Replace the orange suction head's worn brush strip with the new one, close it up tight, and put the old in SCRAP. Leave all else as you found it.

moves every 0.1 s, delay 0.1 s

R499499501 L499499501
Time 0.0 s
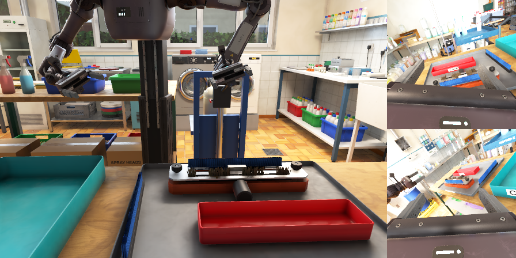C517 R408531474582507443446543427110e333497583 L532524457501507400406535502110e567457539

B502502502
B507507509
B514515517
B521523526
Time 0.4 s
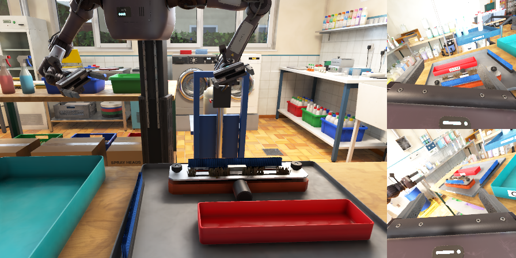C517 R412531471584507446448543426110e335497576 L536523457504507400406535499110e570457539

B527530533
B532535540
R503500499 B537540546
R501500501 L501500501 B540545551
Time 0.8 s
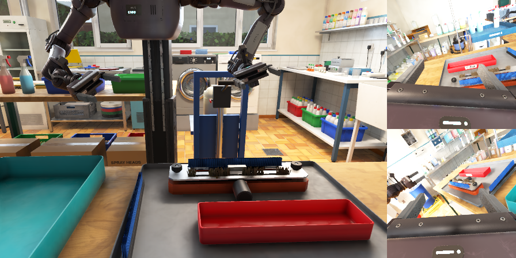C517 R437531451589507456457543420110e347497548 L563524452515507401407535488110e586457538

B542548554
B543549555
B544550556
B543550556
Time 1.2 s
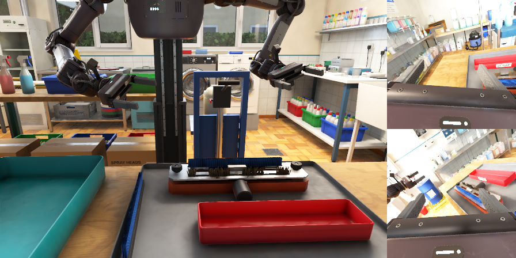C517 R476532430596507472471543414110e371497510 L599524452532508405410535473110e607457541

B542548554
B540545551
B537541547
B532536541
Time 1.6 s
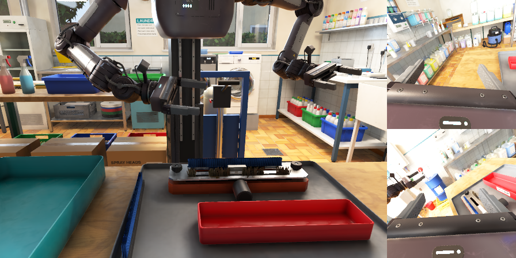C517 R515532416599507487485543411110e398497479 L634524458546508412416535459110e627457547

B527530534
B521523526
B515516519
B508509511
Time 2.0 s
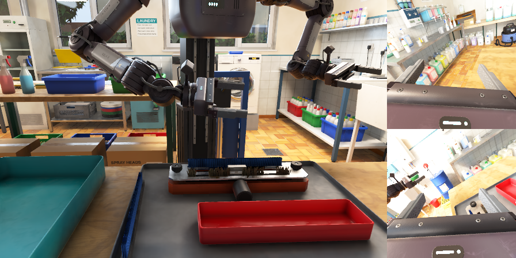C517 R537531412600507496493543410110e415497464 L651524463554508416420535452110e637457552

hold
hold
hold
hold
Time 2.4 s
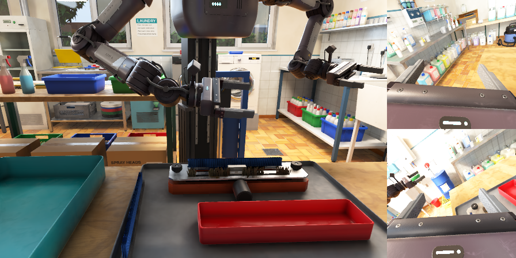C517 R537531412600507496494543410110e416497463 L651523464554507416420535451110e637457552

hold
hold
hold
hold
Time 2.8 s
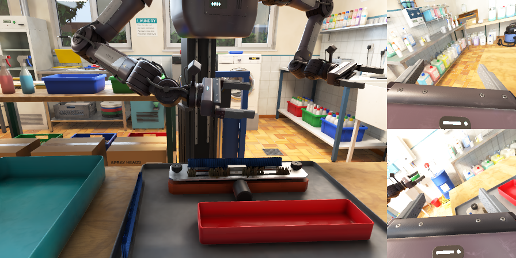C517 R538531412600507496494543410110e416497463 L652524464554507416420535451110e638457552

hold
hold
R497501500504501502460 L496501498502500499500
R496503499508502504460 L494503496504501499500
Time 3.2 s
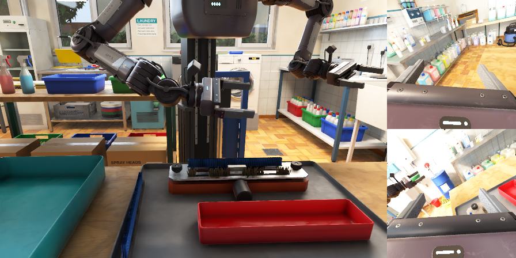C517 R538532412600509496493545411110e416497463 L652524464554508416420536452110e637457552

R496502500506501503460e493491491 L495501497
R498500501502500501460e489484481 L497499500501500500500
R499500500500500500460e490482477
R499500501500500500466e492482478
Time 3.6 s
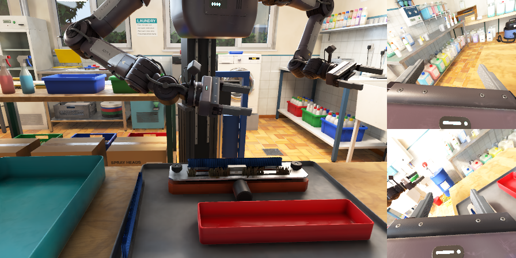C517 R537532411599512496490550414061e412491457 L650525463554510416420537453110e638457552

Re494483479
R499499501e495484480
Re497486481
Re499487482
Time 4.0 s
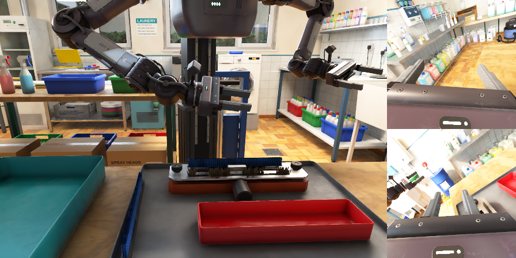C517 R537532411599512496490550414042e410484448 L650525463554510416420537453110e638457552

Re500488483
Re501488483
Re501489484
Re502490485
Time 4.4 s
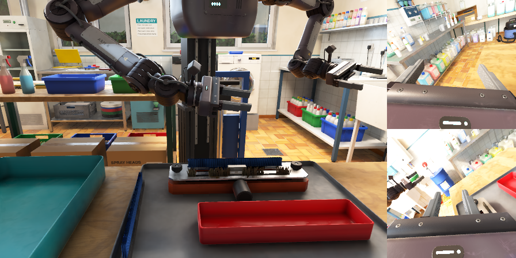C517 R537532411599512496490550414042e410479441 L650525463554510416420537453110e638457552

Re503490485
Re504491486
Re504492488
Re504492488
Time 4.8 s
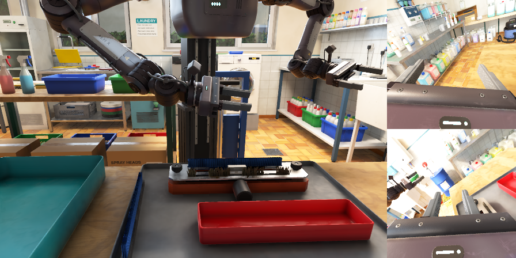C517 R537532411599512496490550414042e412474435 L650525463554510416420537453110e638457552

Re504492487 L499500501
Re505492487
R499499501e506493488
R497501501503501501500e504492490 L497500498502501499460
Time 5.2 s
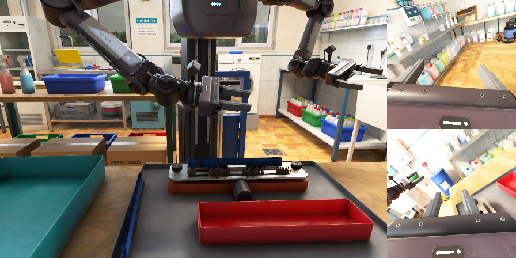C517 R537532411599512496490550414042e414471429 L650525463554510416420537453110e638457552

R493505499513504506500e498490497 L489505492508502498460
R489508498522507511500e492486503 L481509487514503498460e506496489
R485510498526509513500 L476512484517504497500e507497486
R484511497527511513500 L474513482518506496460e506498488
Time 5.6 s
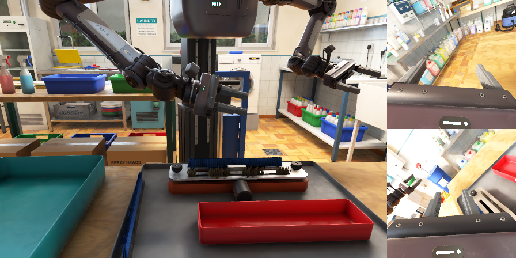C517 R533536410596528492474569433042e411465430 L644529457551524417420548464087e640456548

R485511497526514513500 L474513481518507497460
R486510497525515513500 L474514482518507497469
R485510497525517512500 L474514482518508497500
R485510498524519511500 L474513483518509498500
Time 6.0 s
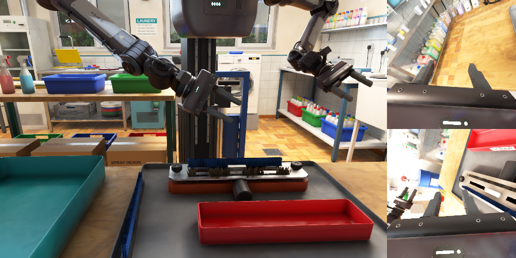C517 R527541409586550486448581472042e408460432 L633535449544544422420559488060e640458547

R484510497522520511500 L474513482517510498500
R484509497521521511500 L473513482516510498500
R484509497520523510500 L473513483516511499500
R484510497518524509500 L473513483516512499500
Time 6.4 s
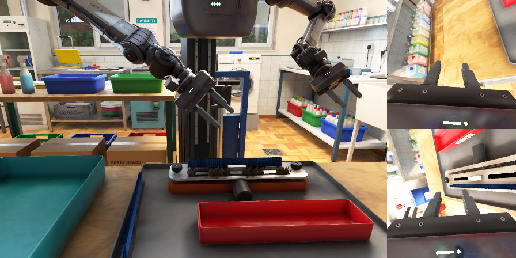C517 R520545407570568480434573518042e407458433 L621541440534562429422561515042e638464548

R484509497517525509500 L473513483516513500500
R484509497516527508500 L472513483515513500500
R484508497514528508500 L473513484514514500500e492534483
R484509497512528508500 L472513484514515501500e490538476
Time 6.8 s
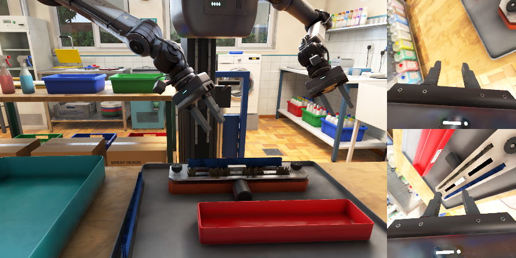C517 R513549405551582473442555559042e408459431 L610547432522576439429555543042e635478543

R484508497510529507500 L473513484514515502500
R483508497509531506500 L473513484513515502500
R483508498507531506500e513509485 L472513485513516502500
R483508498505531505500 L471513485513516502500
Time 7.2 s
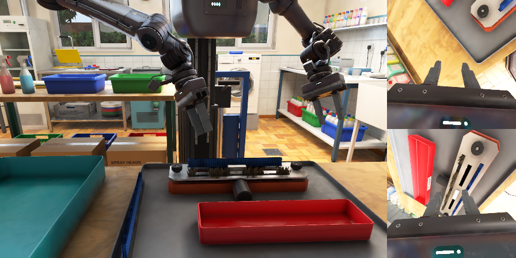C517 R505553404528590467471541586042e413463427 L598552424508587452440543568042e627495528

R483508497505532504500 L472512485513517500500
R483508498507533502500 L472511485513517499500e485515443
R484509500510534498500 L472510484513517497500e490503437
R484510501513536495500 L473510484513518495500e492493434
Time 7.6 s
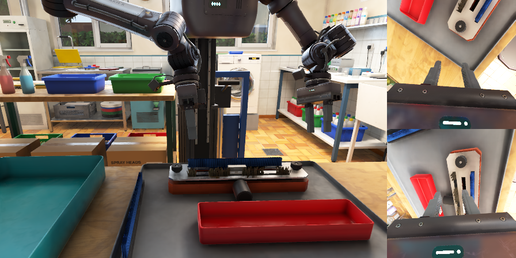C517 R498557402509594468515531594042e418468422 L586558416499595469461528588042e621502504

R484509501514537494500 L473509484513518495500e496480433
R485509501514537494500 L474508484513518496500e497468433
R485509502514537496500 L476508484513517497500e491466437
R485509503514537498500e504500495 L479509486512516497500e482470445
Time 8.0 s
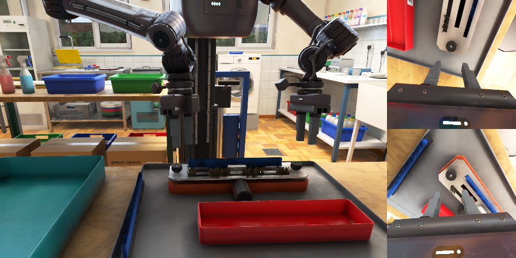C517 R491561402503599485566509574042e419469422 L574562408499599489488511599042e618491475

R487510502512533499500e506501495 L483510489509513498500e479478459
R490512501510527501500e506504496 L488509492506510500500e482485473
R494511502506517501500 L494508497503505500500e489492485
R499508502502507500500 L498506500501502500500e494496492
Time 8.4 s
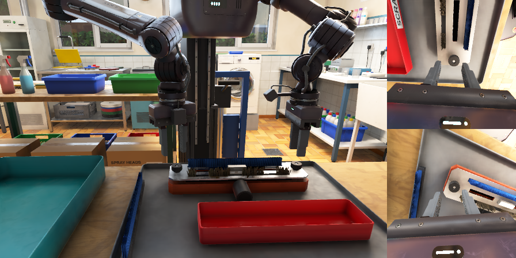C517 R487566402500600500590500543042e420469421 L569567404501600500503500600042e612484463

R500504502500502500500
hold
hold
hold
hold
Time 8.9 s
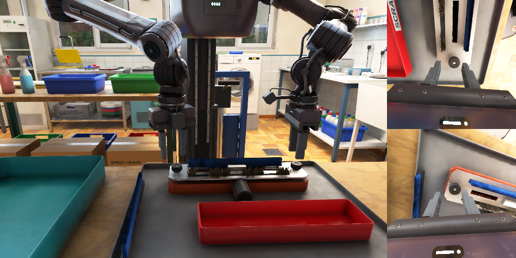C517 R486568402500600500591500541042e420470421 L569567404500600500504500600042e611484462

R501499501
R501498502 L501499502
hold
hold
R501499501500501500496 L501499502500501500496
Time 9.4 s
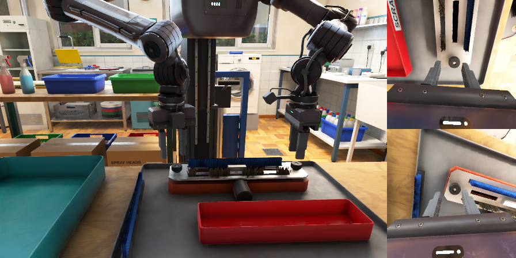C517 R487567402500600500591500541042e420470421 L569567404500600500504500600042e611484462

R502499501500504500500 L502499503500504500500e502494497
R503499502500508500500 L503499504500508500500e505489496
R504502502500512500500 L504502505500513500500e506488496
R505505502500513500500 L505505506500515500500e505488496
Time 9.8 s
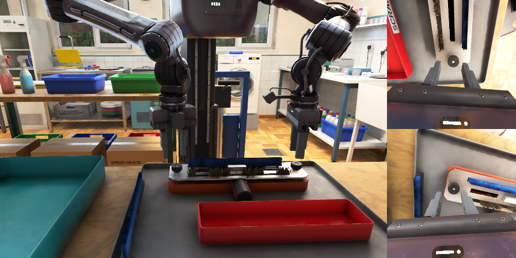C517 R488568402500600500595500531038e421471421 L570568405500600500516500599038e614480461

R504510502500510500500 L504510505500511500500e502491496
R502514501500505500500 L502514503500505500500e498494495
R501516502500502500500 L501516501500502500500e495496494
R500515501 L500516501e494496494
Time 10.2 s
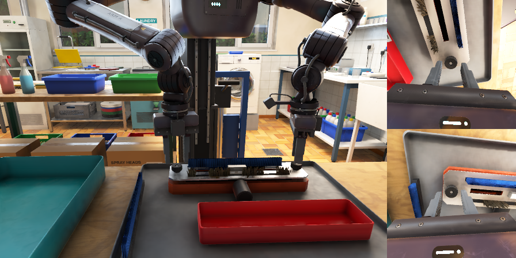C517 R489574403500600500598500521038e423474421 L571574406501600500526500597038e614477459

R500512501 L500512501
R501507501 L501507501
R500503502 L501503502
hold
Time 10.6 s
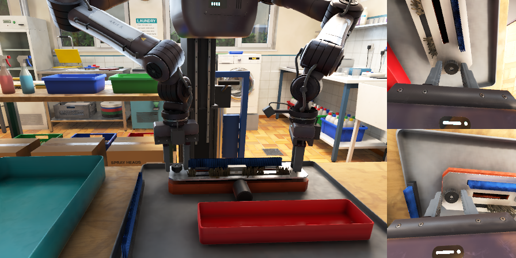C517 R489578403500600500598500521038e424475421 L571578406501600500526500596038e612477459

hold
R500499501500500500462 L500499502500500500462
hold
hold
hold
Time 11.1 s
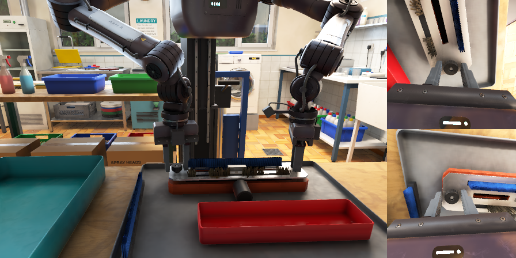C517 R488578403500600500598500521031e424475421 L571578406501600500526499596030e612477459

R501499501
hold
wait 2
R500499501500477500500 L501500501500477500500
R500499501500454500500 L501499501500453500500
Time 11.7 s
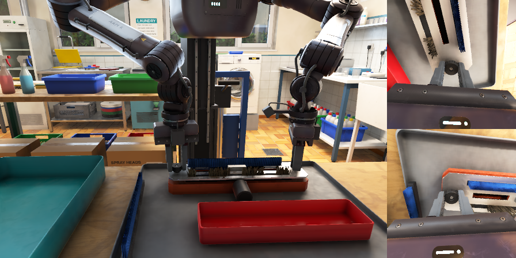C517 R489578403500600500594499534026e424475421 L570578406500600500513500599026e612478459

R500499501499445500500 L501499501500445501500
R500499501499445500500e504493493 L501499502499445500500
R500499501499445500500 L501499502500445500500
R500499501499445500500 L501499502500445500500
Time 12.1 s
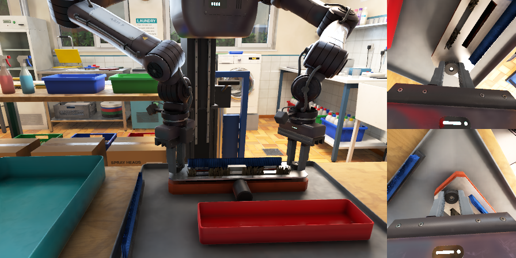C517 R489578403500600500538500593026e425472419 L570578406500600500435500576026e612484463

R500499501499445500500 L501499502500445500500
R500499501499445500500 L501499502500445500500
R500499501499445500500 L501499502500445500500
R500499501499445500500e505493493 L501499502500446500500
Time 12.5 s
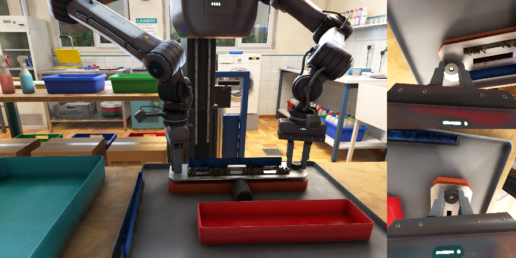C517 R489578403500600501457500590026e426470417 L571578406500600500400500502026e610489466

R500499501499445500500 L500499502500446500500
R500499501499445500500 L500499502500445500500
R500499501499445500500 L500499502500445500500
R500499501499445500500 L500499502500445500500
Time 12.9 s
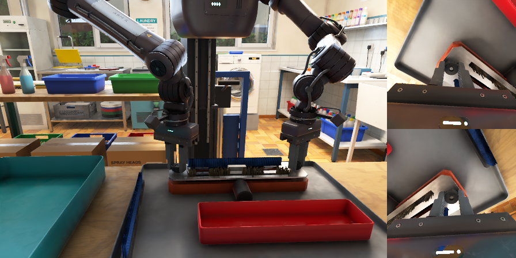C517 R489578403500600501404500528026e427468415 L571578406500600500431500428026e608494469

R501498501499445499500e505492494 L500499501500445500500
R500498501500446499500 L500499501500445500500
R500498501500446499500 L500499501500445500500e488512506
R500498501500445499500 L500499501500446500500
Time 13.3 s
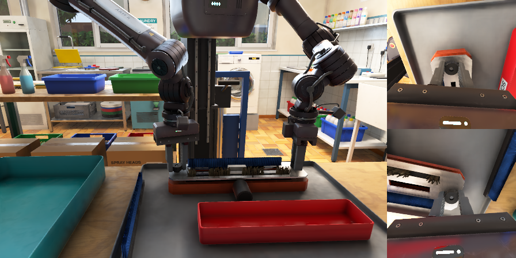C517 R489578403500600500414500448026e429464413 L571578407500600500508500400026e604499472

R500498501500445499500 L500499501500446500500
R500498501500445499500 L500499501500445500500
R500498501500445500500e507491493 L500499501500445500500
R500498501500445500500 L500499501500445500500
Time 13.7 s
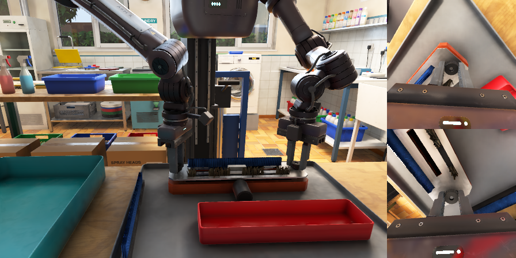C517 R489578403500600500481500402026e431461410 L571577407500600500579500439026e600503475

R500498501500445500500 L500499500500445500500
R500498501500449500512 L500499500500449500512
R500498501500468500500 L500499501500468500500
hold
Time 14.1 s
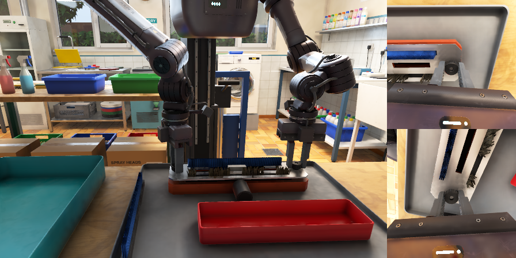C517 R489578403500600500548500412026e432459409 L571577406500600500600500503026e595507478

hold
hold
hold
R501499502500504500500 L501500502500504500500
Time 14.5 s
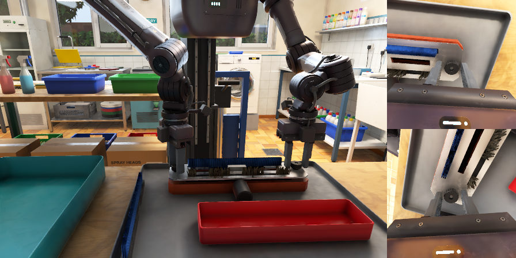C517 R488577402500600500549500413038e432458409 L570577406500600500600500504038e595507478

R501500502500523500500 L501500501500523500500
R501500501500544500500e499506502 L501499501500544500500
R500499501500553500500 L501499501500553500500
R500499501500554500500 L500499502500554501500
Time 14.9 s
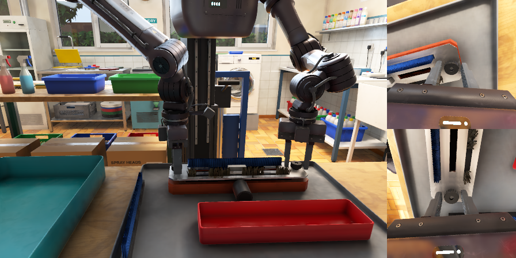C517 R489577402500600500496500400038e431461410 L571578406501600500587500451038e599504475

R500499502500555500500 L500499501500555501500
R501499502500555500500 L501499501500555500500
R501499501500555500500e500506502 L500499501500555500500
R500499501500555500500 L500499502500555500500
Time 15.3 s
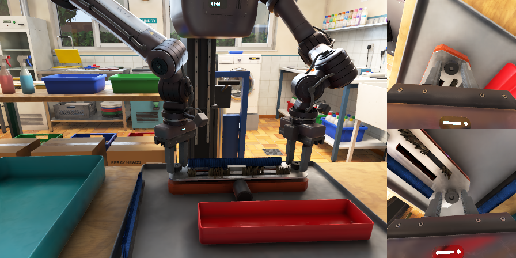C517 R489577403500600500423500436038e429464412 L571578406500600500522500402038e604499472

R500499501500555500500 L500499502499554500500
R500500502500555500500 L500498501499554500500
R500499502500555500500 L501499501500555500500
R501499501500554500500 L501499501500555500500
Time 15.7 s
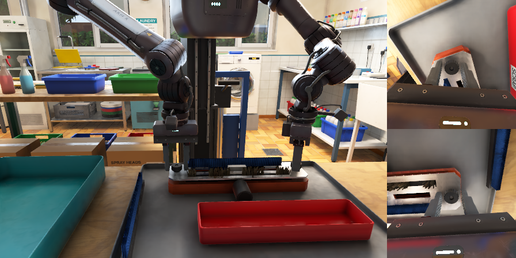C517 R489577403501600500401500515038e427467415 L571578406500600500442500418038e608494469

R501499501500554501500e501505501 L501499501500555500500
R500499501500555501500 L500499501500555500500
R501499501500555500500 L500499501500555500500e502491493
R500500501500555500500 L501499502500555500500
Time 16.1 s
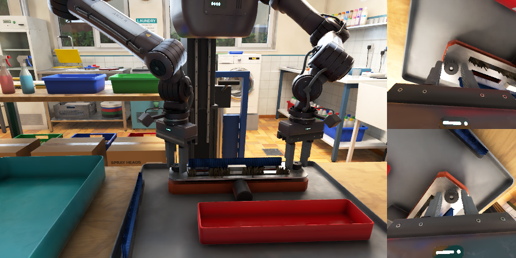C517 R489577403500600500444500583038e426469417 L571578406500600500401500488038e610490466

R500499501500555500500 L501499502500554500500
R500499501500555500500 L500499501500554500500
R501499501500555500500e501504501 L500499501500555500500
R500500501500554500500 L500499501500555500500
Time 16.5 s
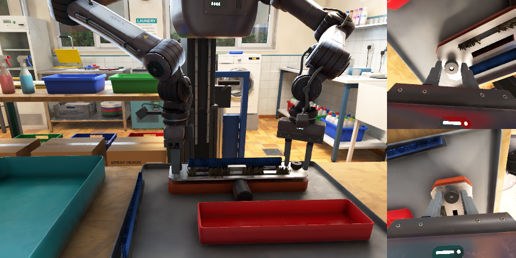C517 R488577403500600500524500597038e425472418 L571578406500600500425500566038e612485463

R501499501500554500500 L501499502500555500500
R500499502500555501500 L500499501500555500500
R501499501500555500500 L500499501500554500500
R501499501500551500500 L500499501500551500500
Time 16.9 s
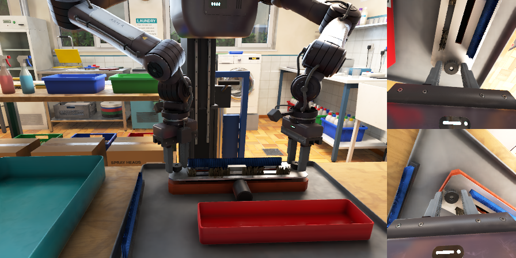C517 R489577403500600500588500548038e424475421 L571578406500600500498500600038e613478460

R500499501500532500500 L501499502500532500500
R500499502500511500500
hold
R501499502500500500462 L501499501500500500462
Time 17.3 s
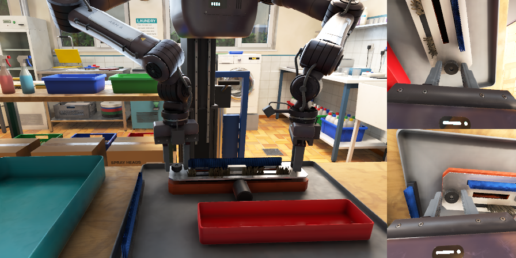C517 R489577403500600500598500520038e424476421 L571577406500600500526500597038e613476458

hold
hold
R500500501 L500500502
hold
hold
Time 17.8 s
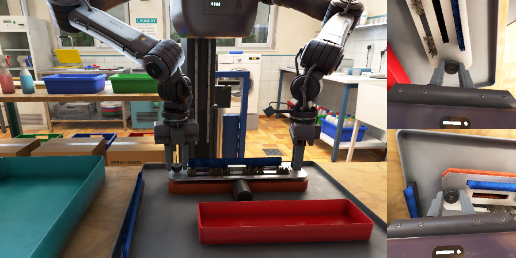C517 R489577403500600500598500520027e424476421 L571577406500600500526500596027e613476458

hold
hold
R500499501499476500500e503496495 L500500502500477500500
R500499501499453500500 L500500502500453501500
R500499501500446500500 L500500502500445501500
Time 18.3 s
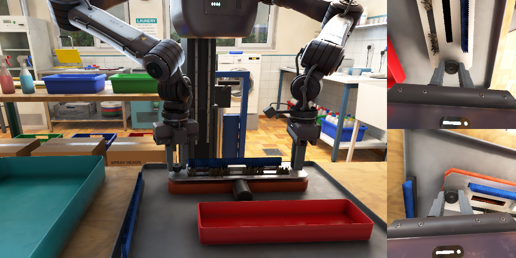C517 R489577403500600500585500553027e424474420 L571577406500600500492500600027e613479460

R500499501500446500500 L500500502500445500500
R500499501499445500500e505493493 L500500501500445500500
R500499501499445500500 L500500501500445500500
R500499501499445500500 L500500501500444500500
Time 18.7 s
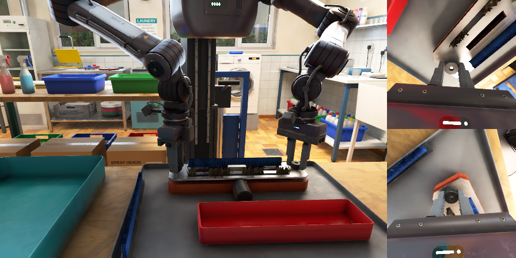C517 R489577403500600500518500598027e425471418 L571577406500600500421500561027e612484463

R500499501499445500500 L500500501500445500500
R500499501499445500500 L500500501500445500500e494515508
R500499501499445500500 L500500501500444500500
R500499501499445500500e505493494 L501500501500444500500
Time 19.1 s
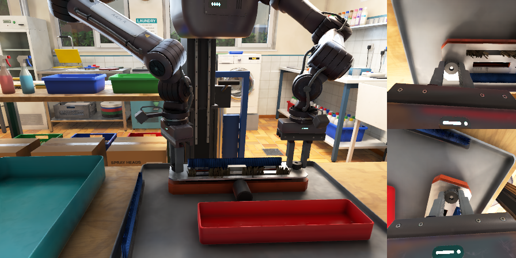C517 R489577403500600500439500579027e426469416 L571577406500600500402500482027e610490466

R500499501500445500500 L501500501499445500500
R500499501500445500500 L501500501499445500500
R500499501500446500500 L501500501500445500500
R500499501500446500500 L501500501500445500500
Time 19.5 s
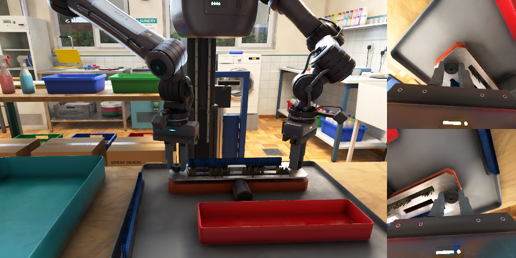C517 R489577403500600500400500508027e427467414 L571577406500600500447500415027e607495469

R500499501500445500500e505494494 L501500501500445500500
R500499501500445500500 L501500502500445500500
R500499501500445500500 L501500502500445500500
R500499501500445500500e506491493 L501500502500445500500
